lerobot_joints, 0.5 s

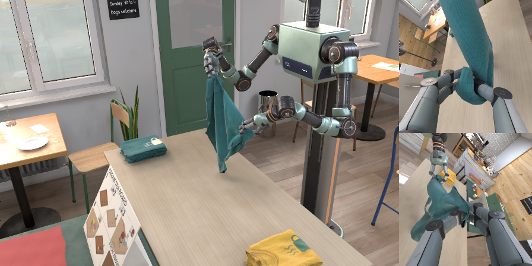R joints 29 18 117 73 -90 11, 540 -99 516, 38 83 -41, 71 3 71, 0, tips 0 -5 147, 12 4 147, -12 6 149. L joints 5 19 118 53 -81 6, 521 167 316, 47 -60 -64, -82 -3 -57, 2, tips 0 8 143, 12 -9 145, -12 -11 146. Torso joints 858. Base. Camera 1297 1443 1035, -36 -83 -43, -91 42 -4
{"right_j1.pos": 28.6, "right_j2.pos": 17.5, "right_j3.pos": 117.0, "right_j4.pos": 72.8, "right_j5.pos": -89.7, "right_j6.pos": 11.2, "right_grip.pos": 0, "right_thumb_x.pos": 0.0, "right_thumb_y.pos": -5.2, "right_thumb_z.pos": 146.5, "right_index_x.pos": 11.5, "right_index_y.pos": 4.3, "right_index_z.pos": 146.6, "right_middle_x.pos": -11.5, "right_middle_y.pos": 6.1, "right_middle_z.pos": 148.7, "left_j1.pos": 5.1, "left_j2.pos": 19.3, "left_j3.pos": 118.1, "left_j4.pos": 53.4, "left_j5.pos": -81.3, "left_j6.pos": 6.5, "left_grip.pos": 1, "left_thumb_x.pos": 0.0, "left_thumb_y.pos": 8.3, "left_thumb_z.pos": 142.6, "left_index_x.pos": 11.5, "left_index_y.pos": -9.3, "left_index_z.pos": 145.1, "left_middle_x.pos": -11.5, "left_middle_y.pos": -11.3, "left_middle_z.pos": 145.7, "t1.pos": 857.9, "forward.pos": 0.0, "left.pos": 0.0, "turn_left.pos": 0.0}

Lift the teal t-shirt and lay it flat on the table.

{"right_j1.pos": 28.6, "right_j2.pos": 17.3, "right_j3.pos": 117.1, "right_j4.pos": 72.6, "right_j5.pos": -89.8, "right_j6.pos": 11.3, "right_grip.pos": 0, "right_thumb_x.pos": 0.0, "right_thumb_y.pos": 21.6, "right_thumb_z.pos": 130.2, "right_index_x.pos": 11.5, "right_index_y.pos": -14.2, "right_index_z.pos": 136.8, "right_middle_x.pos": -11.5, "right_middle_y.pos": -18.1, "right_middle_z.pos": 135.8, "left_j1.pos": 5.1, "left_j2.pos": 19.5, "left_j3.pos": 118.1, "left_j4.pos": 53.5, "left_j5.pos": -81.1, "left_j6.pos": 6.5, "left_grip.pos": 0, "left_thumb_x.pos": 0.0, "left_thumb_y.pos": -8.8, "left_thumb_z.pos": 133.3, "left_index_x.pos": 11.5, "left_index_y.pos": 5.5, "left_index_z.pos": 138.1, "left_middle_x.pos": -11.5, "left_middle_y.pos": 5.2, "left_middle_z.pos": 138.4, "t1.pos": 858.0, "forward.pos": 0.1, "left.pos": -1.4, "turn_left.pos": 0.0}
